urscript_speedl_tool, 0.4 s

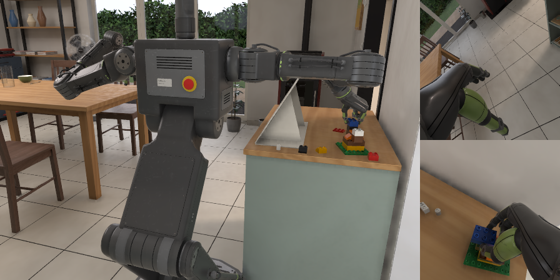R 561 348 1299, 6 94 33, 98 0 -19, 17, tips 15 25 124, 17 71 126, 6 45 63, -10 43 56, -22 42 51. L -368 237 1632, 0 100 0, -35 0 -94, 96, tips 15 12 123, 21 -106 124, 4 -106 125, -13 -107 122, -28 -104 102. Base. Camera 1265, 0 31 95, 100 0 0

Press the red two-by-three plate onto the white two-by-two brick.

speedl(in_tool([0.020, 0.001, -0.055, 0.00, 0.00, 0.00]), a=5) # right
rq_move(176) # right
set_thumb([-0.003, -0.018, 0.000]) # right
set_index([-0.005, 0.012, -0.002]) # right
set_middle([0.000, -0.002, 0.021]) # right
set_ring([0.000, -0.007, 0.017]) # right
set_little([0.001, -0.006, 0.013]) # right
speedl(in_tool([-0.001, 0.001, 0.000, 0.00, 0.00, 0.00]), a=5) # left
rq_move(0) # left
set_thumb([0.000, 0.000, 0.000]) # left
set_index([0.000, 0.000, 0.000]) # left
set_middle([0.000, 0.000, 0.000]) # left
set_ring([0.000, 0.000, 0.000]) # left
set_little([0.000, 0.000, 0.000]) # left
set_base([0.000, 0.000, 0.000])
